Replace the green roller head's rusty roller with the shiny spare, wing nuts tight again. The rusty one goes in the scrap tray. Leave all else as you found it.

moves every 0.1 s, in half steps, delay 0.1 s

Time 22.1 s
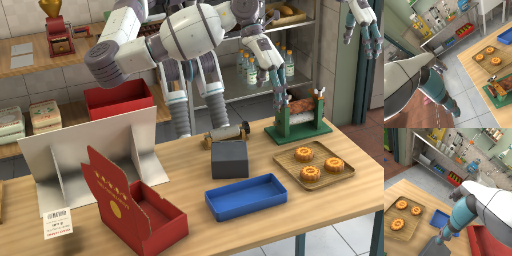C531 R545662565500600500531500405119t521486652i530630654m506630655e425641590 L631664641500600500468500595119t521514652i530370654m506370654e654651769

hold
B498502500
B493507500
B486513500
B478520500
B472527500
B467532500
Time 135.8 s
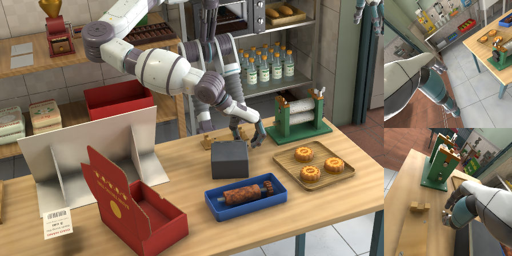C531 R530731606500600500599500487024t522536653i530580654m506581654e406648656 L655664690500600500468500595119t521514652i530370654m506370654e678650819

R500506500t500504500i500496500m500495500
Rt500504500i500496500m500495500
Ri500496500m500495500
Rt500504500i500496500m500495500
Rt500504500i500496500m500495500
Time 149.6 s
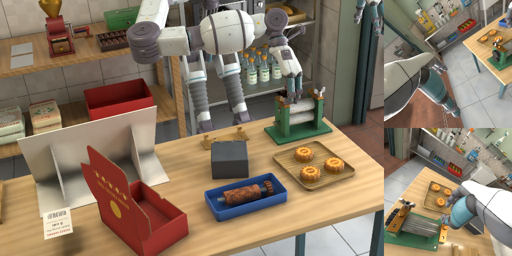C531 R568692618500600500514500401026t529541651i530587654m506587654e448644641 L655664690500600500468500595119t521514652i530370654m506370654e678651819

R496446499t496497500m500501500e499468493
R500428500t494483503i500504500m500504500e504462491
R501416503t495485503i500501500m500501500e506460491
R498410506t496486502i500503500m500503500e503456493
R492420514t498494501i499500500m500501500e502460494
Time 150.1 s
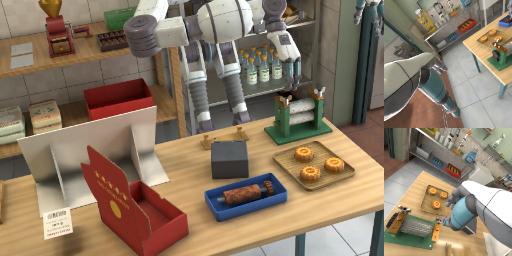C531 R567676618500600500514500401038t523531653i530589654m506589654e449635639 L655664690500600500468500595119t521514652i530370654m506370654e678650819

R481442527t499493500i500504500m500504500e490472498
R474466537t500492500i500507500m500506500e483484500
R471484540t500490500i500510500m500509500e478492502
R476496533t500489500i500510500m500510500
R486498518t500491500i500509500m500509500
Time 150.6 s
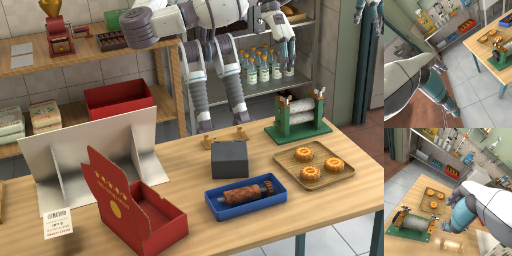C531 R562665626500600499514499401060t521518653i530598654m506598654e444631639 L655664690500600500468500595119t521514652i530370654m506370654e678651818

hold
hold
R502500501
hold
hold
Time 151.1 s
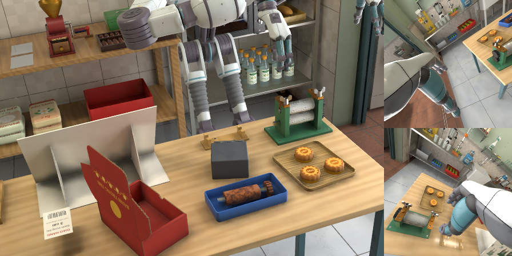C531 R561665628500600500514500401074t521511653i530605654m505605654e444631639 L655664690500600500468500595119t521514652i530370654m506370654e678651819

hold
hold
hold
hold
hold
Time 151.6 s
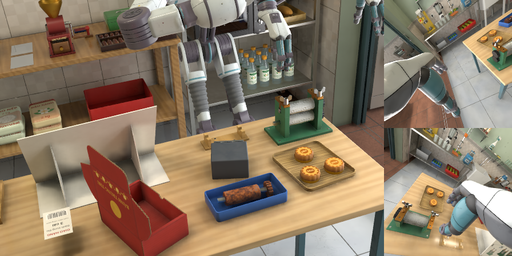C531 R561665628500600500514500401074t521511653i530605654m505605654e444631639 L655664690500600500468500595119t521514652i530370654m506370654e678651819

hold
hold
hold
hold
hold
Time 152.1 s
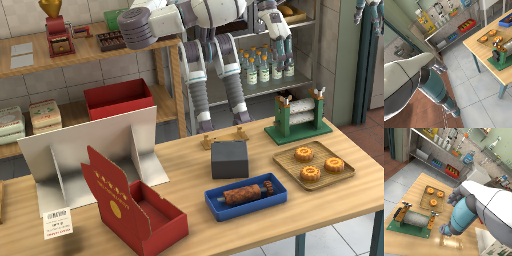C531 R561665628500600500514500401074t521511653i530605654m505605654e444631639 L655664690500600500468500595119t521514652i530370654m506370654e678651819

done
